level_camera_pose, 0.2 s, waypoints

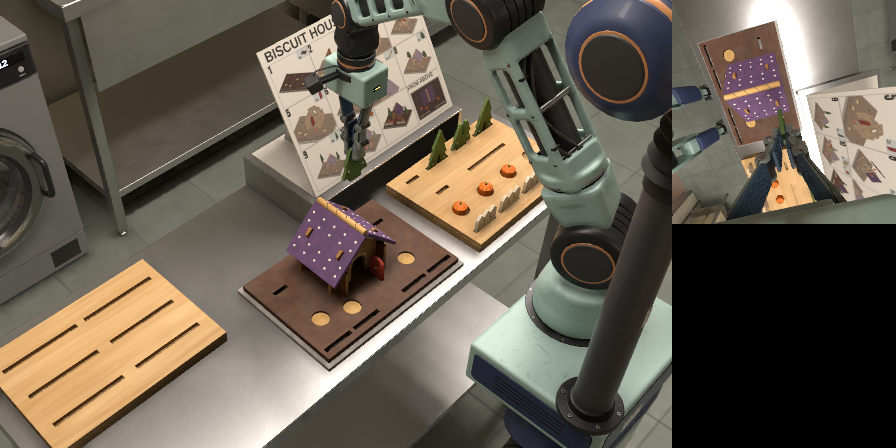R 34 960 1179, 0 100 1, -70 -1 71, 7. Base. Camera 1196, 0 70 71, 100 0 0
R508740545500600501430499571007 B500500500

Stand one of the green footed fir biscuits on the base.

R499737535500600500430500571008
